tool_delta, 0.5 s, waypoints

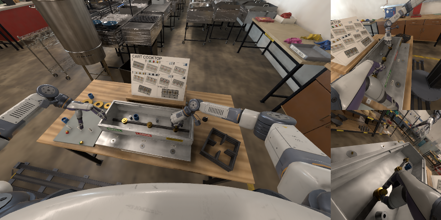R 73 666 375, 0 100 0, -99 0 -14, 4, tips 15 33 124, 17 59 125, 7 45 62, -11 44 55, -22 42 50. L -391 514 316, 23 87 -44, -88 0 -47, 96, tips 15 12 123, 21 -106 124, 4 -106 125, -13 -107 122, -28 -104 102. Base. Head 0 52. Camera 1525, 0 79 62, 100 0 0

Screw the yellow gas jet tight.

R499500498500500500511t500490500i498510500m500499502r500499502l500499502 L500500500 B500500500
